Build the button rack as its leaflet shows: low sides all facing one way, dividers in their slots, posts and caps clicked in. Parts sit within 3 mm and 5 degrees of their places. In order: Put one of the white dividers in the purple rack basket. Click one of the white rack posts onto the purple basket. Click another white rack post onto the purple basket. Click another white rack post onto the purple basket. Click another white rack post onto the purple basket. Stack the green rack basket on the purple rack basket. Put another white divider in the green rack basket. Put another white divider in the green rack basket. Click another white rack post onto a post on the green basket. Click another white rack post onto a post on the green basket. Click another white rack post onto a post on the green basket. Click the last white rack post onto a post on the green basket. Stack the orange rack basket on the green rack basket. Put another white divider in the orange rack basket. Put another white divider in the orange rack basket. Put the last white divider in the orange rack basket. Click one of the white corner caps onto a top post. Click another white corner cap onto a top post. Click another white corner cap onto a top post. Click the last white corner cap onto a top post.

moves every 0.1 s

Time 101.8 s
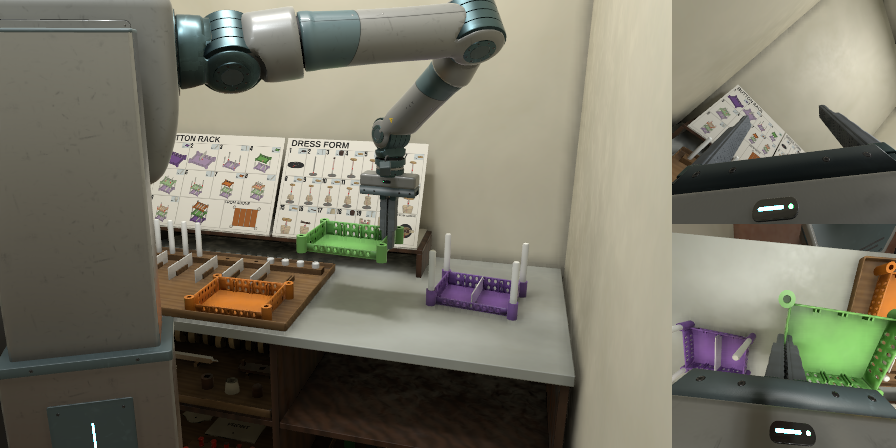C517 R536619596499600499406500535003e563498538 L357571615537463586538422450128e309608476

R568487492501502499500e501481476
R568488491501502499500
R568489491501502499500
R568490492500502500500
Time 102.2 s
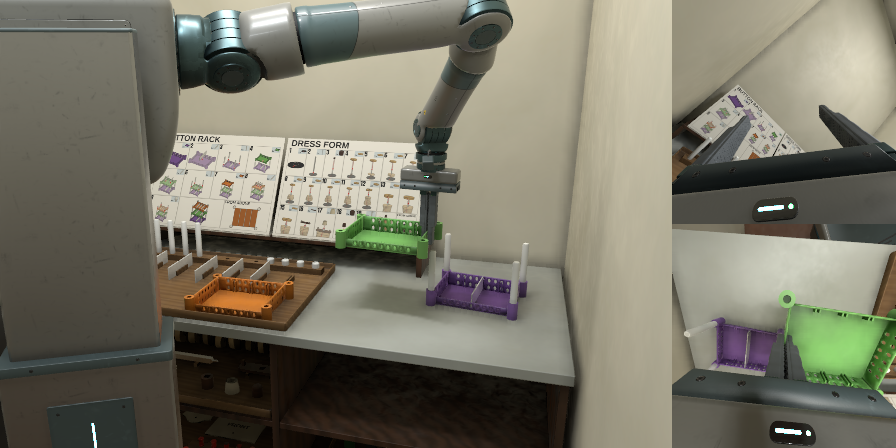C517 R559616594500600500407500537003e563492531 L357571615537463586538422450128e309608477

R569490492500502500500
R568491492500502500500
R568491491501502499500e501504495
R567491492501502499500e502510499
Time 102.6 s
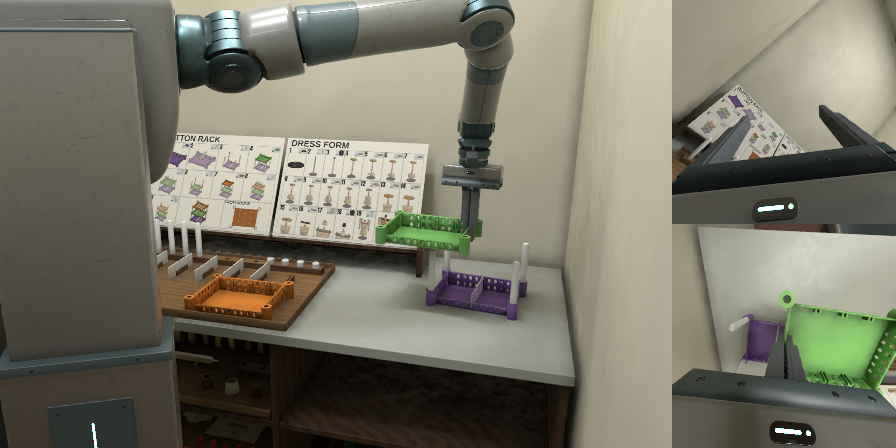C517 R582613591499600500408499539003e563491529 L357571615537463586538422450128e309608477

R564494492
R558498493
R548504494500501499500
R539508495
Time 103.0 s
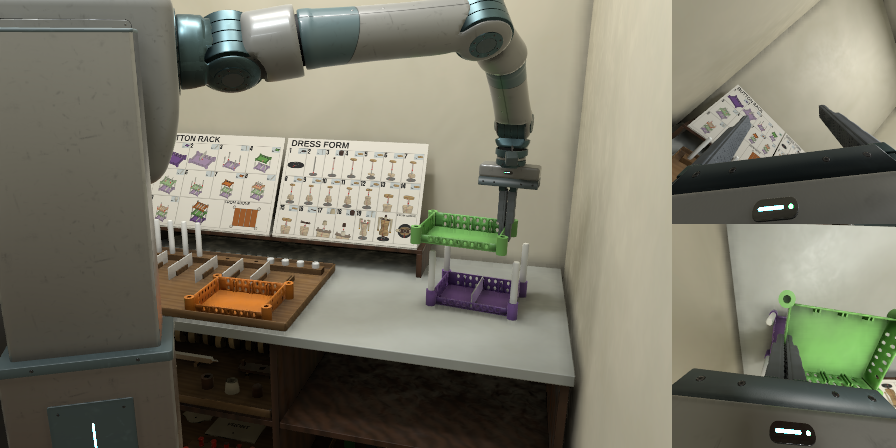C517 R601614590499600500409500540003e564495531 L357571615537463586538422450128e309608476

R527508496
R517505497
R508502497
hold
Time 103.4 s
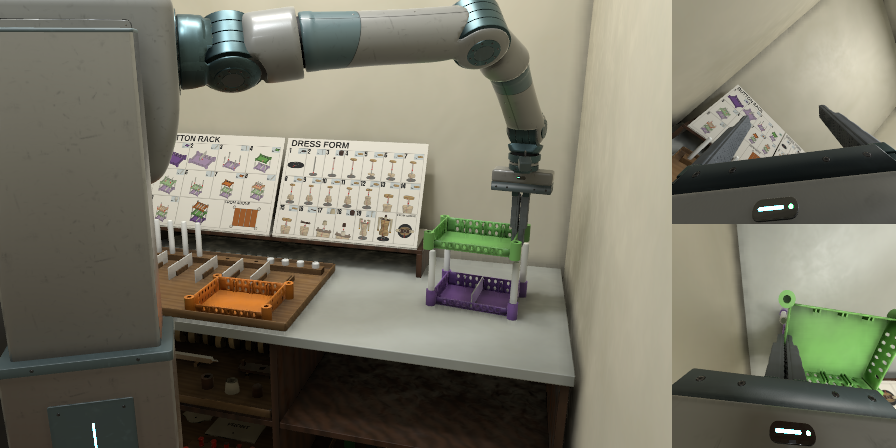C517 R607616589500600500409500541003e564499534 L357571615537463586538422450128e309608476

hold
R499498499
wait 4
R498497498
hold
R498497498501500501500
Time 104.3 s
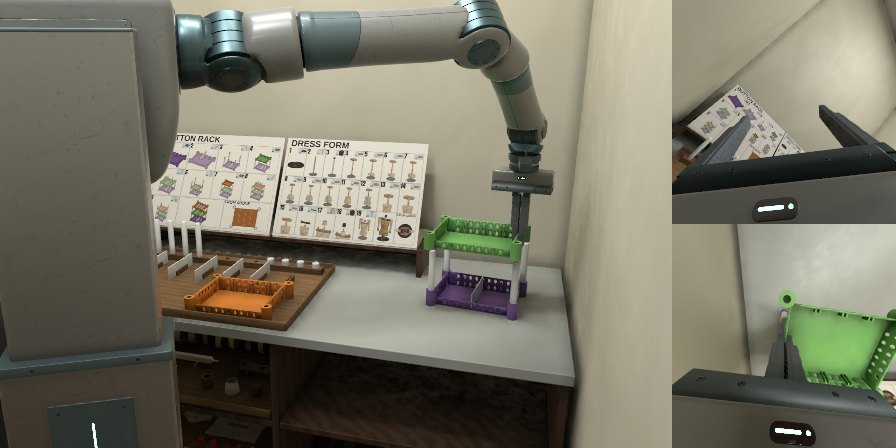C517 R607616589501600500409501541003e564499534 L357571615537463586538422450128e309608476

hold
R499498499
hold
hold
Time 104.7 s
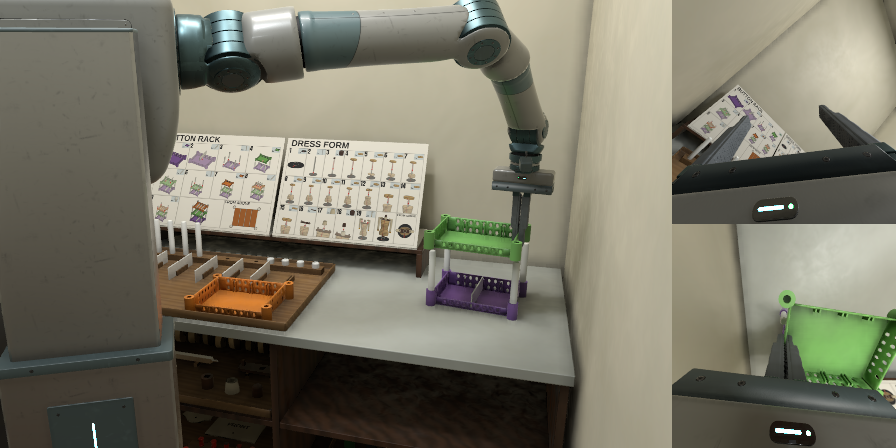C517 R607616589500600500409500541003e564499534 L357571615537463586538422450128e309608476

R503501509
R507503519
R510506528500501501500
R511507529
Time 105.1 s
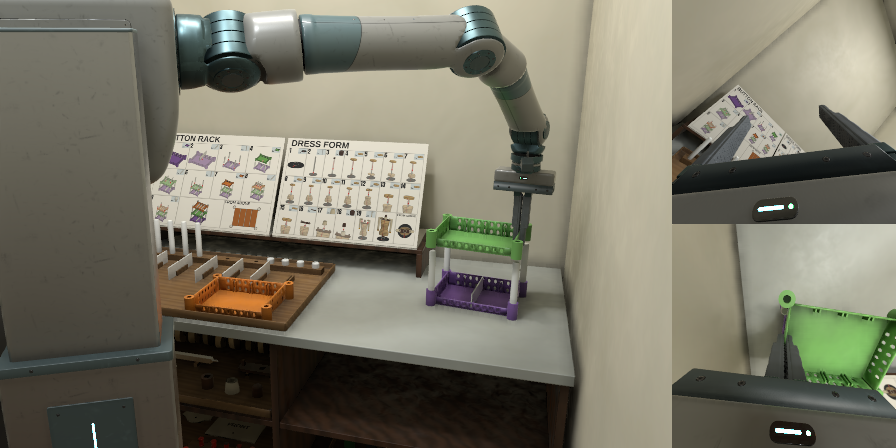C517 R609618595499600500409499541003e563503539 L357571615537463586538422450128e309608476

R508508520
R504508510
R500508502
R499507499
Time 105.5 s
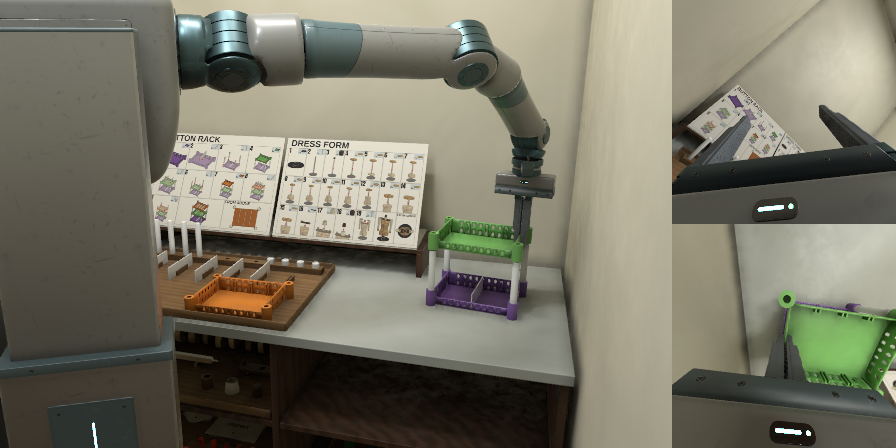C517 R611621599499600500409499542003e562509546 L357571615537463586538422450128e309608476

R499508498
R499509499
R499509499
R499508499
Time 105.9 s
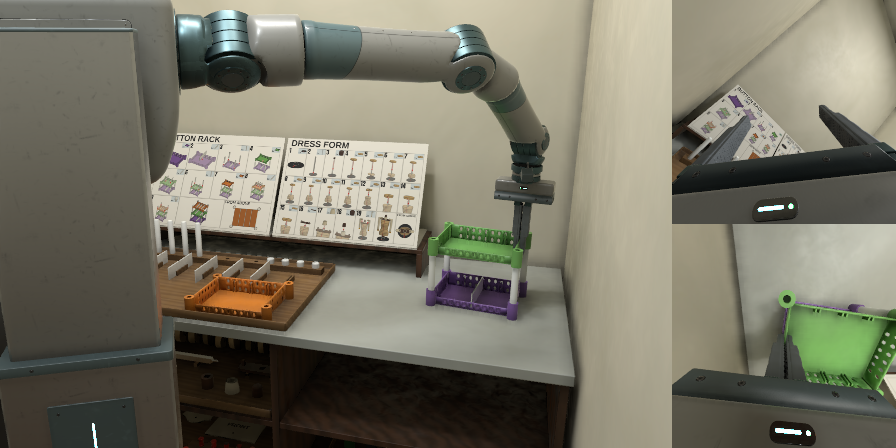C517 R611624599499600500409499541003e561511548 L357571615537463586538422450128e309608476

R499506499
hold
R499501499
hold
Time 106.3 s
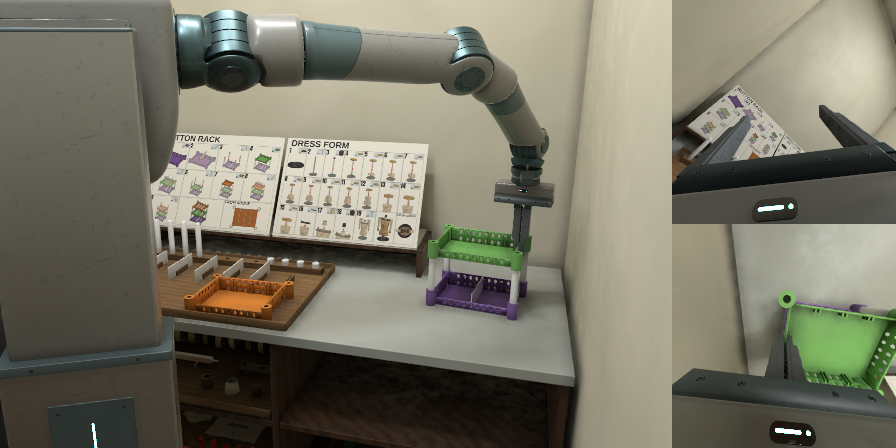C517 R611626599499600500409499541003e561512549 L357571615537463586538422450128e309608476

hold
R498501499500500500520
hold
hold
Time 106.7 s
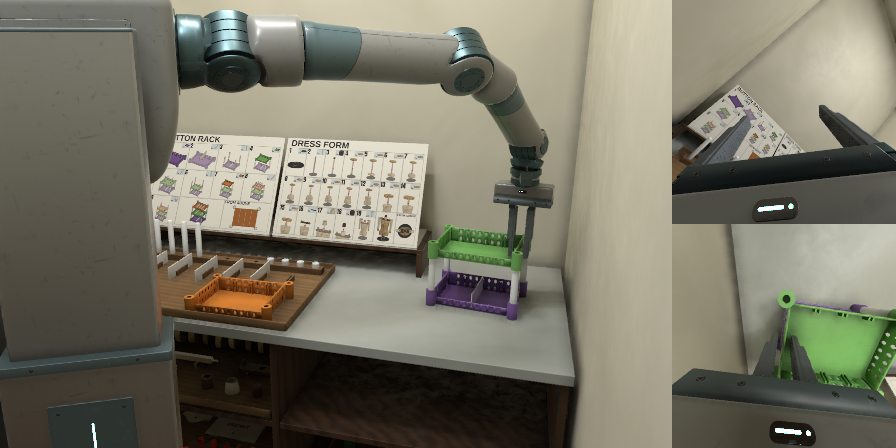C517 R611626599499600500409500541023e561512549 L357571615537463586538422450128e309608476

hold
hold
hold
hold
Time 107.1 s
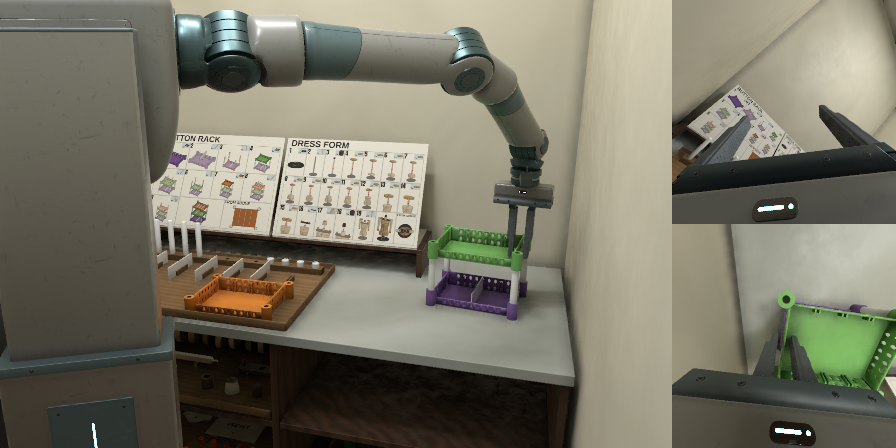C517 R611626599499600500409499541023e561512549 L357571615537463586538422450128e309608476

R500490499
R499481499
R497469499
R490462501
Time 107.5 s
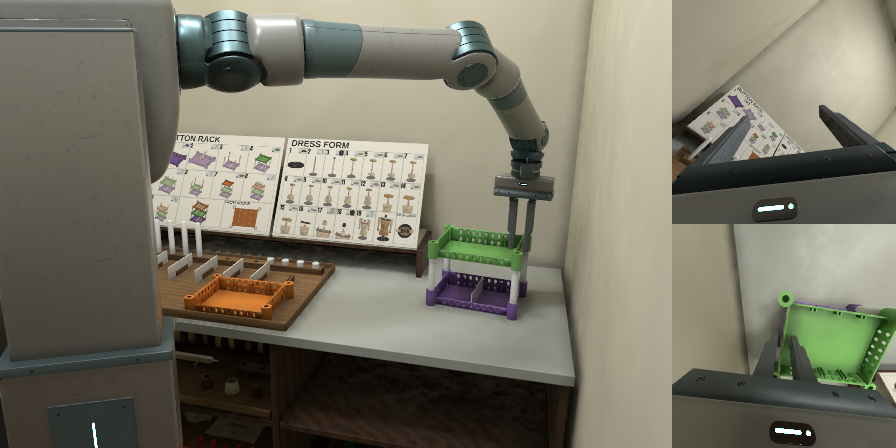C517 R611620599500600500409500541023e562509546 L357571615537463586538422450128e309608476

R473468505500499500500
R454479511500498500497
R439491514e503487484
R433496516e501490488
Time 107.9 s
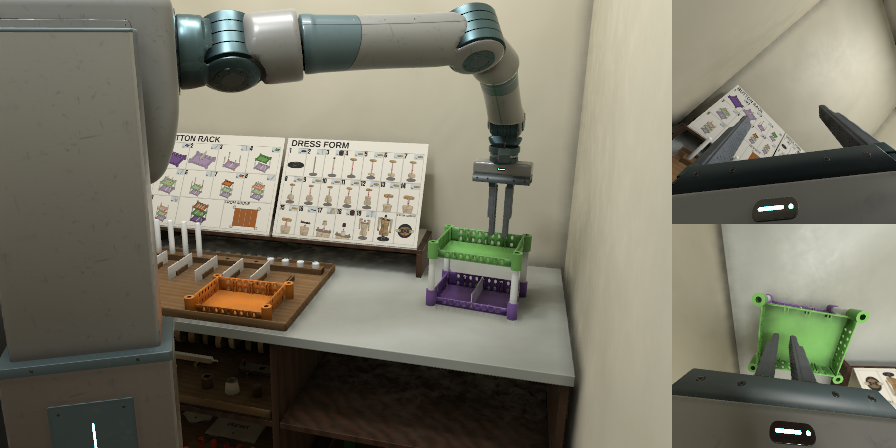C517 R596614603500600500408500540020e563502539 L357571615537463586538422450128e309608476

R432498516501498501500e501494494
R432500516e500497499
R432500516500498501500e500502502
R432500516
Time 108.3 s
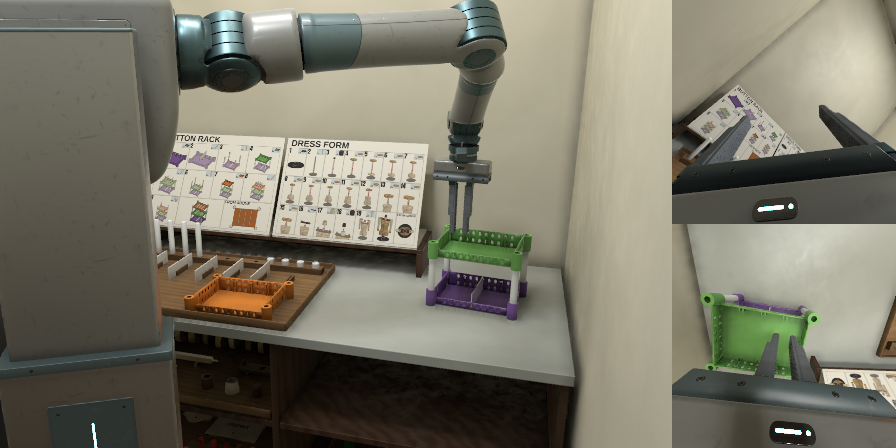C517 R574614608500600500408500538020e563500537 L357571615537463586538422450128e309608476

R432500517500498501500
R432501516
R432504516500498500500
R433508515500498500500
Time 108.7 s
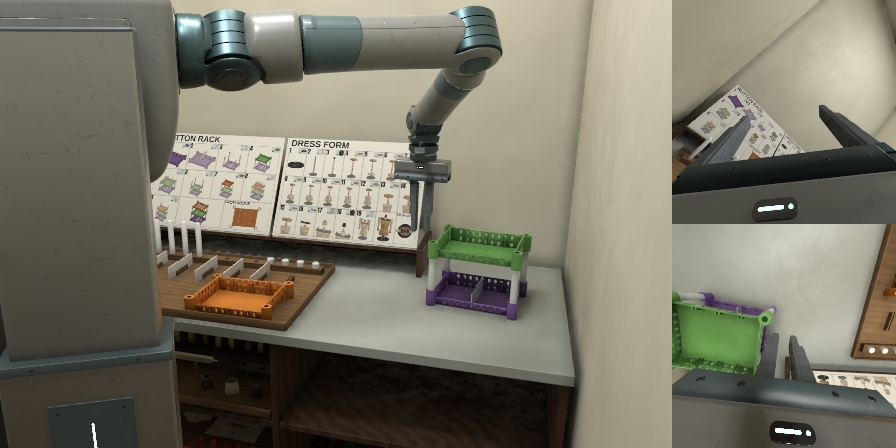C517 R551615614500600500407500536020e563503541 L357571615537463586538422450128e309608476

R434512516500498500500
R434515516500498501500
R434517516
R434517515500498501500
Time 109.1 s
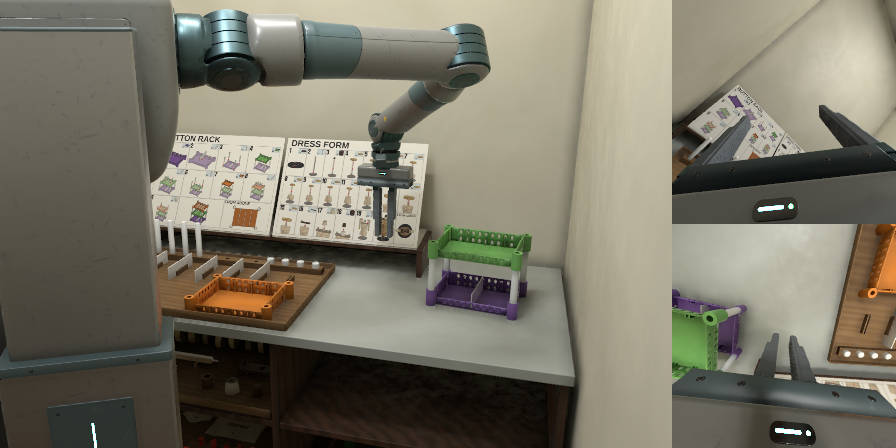C517 R529621619500600500406500534020e560510551 L357571615537463586538422450128e309608476

R434517515500498500500
R435517515
R434517515500498500500
R435517515
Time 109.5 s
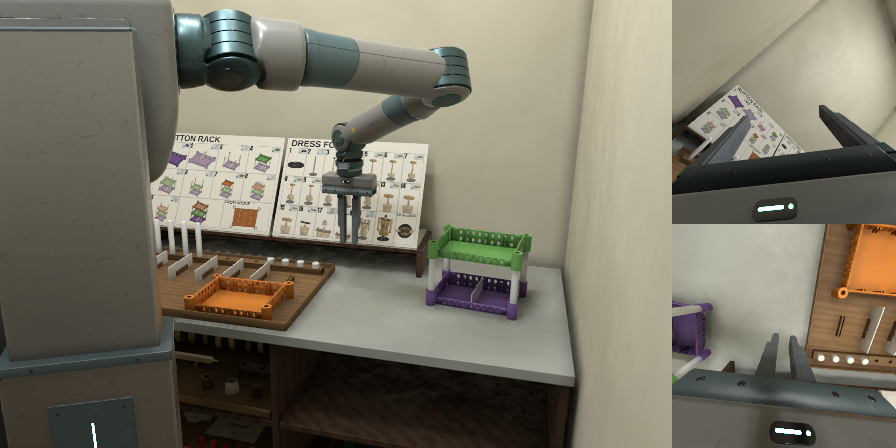C517 R508627625500600500405500532020e555520563 L357571615537463586538422450128e309608476

R434517515500498500500
R435517516
R435516516501498500500e468532541
R435516516e465530541
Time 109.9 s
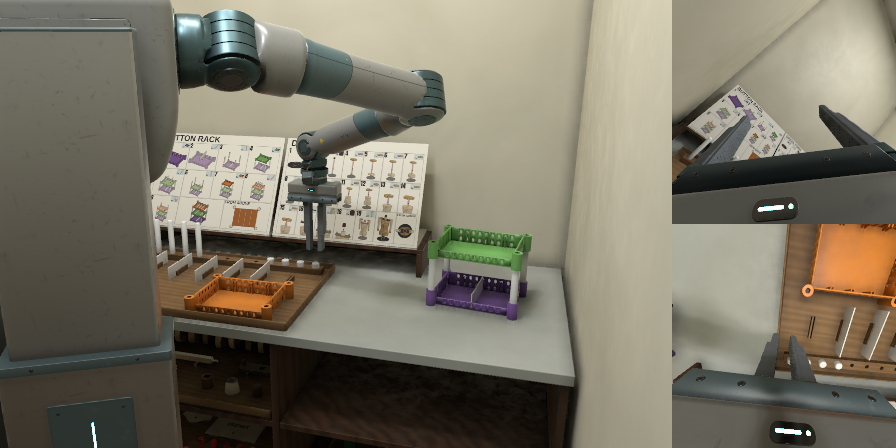C517 R486633630500600500405500531020e546531576 L357571615537463586538422450128e309608476

R434516515501498500500e462528541
R435517515
R439517514500498500500
R445516513
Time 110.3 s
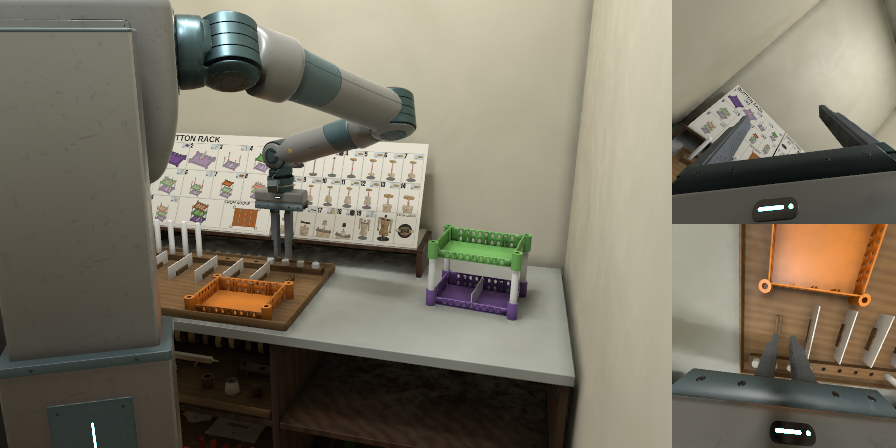C517 R465639635500600500404500529020e532541589 L357571615537463586538422450128e309608476

R454515511
R462513509501499500500
R473510506
R482507503
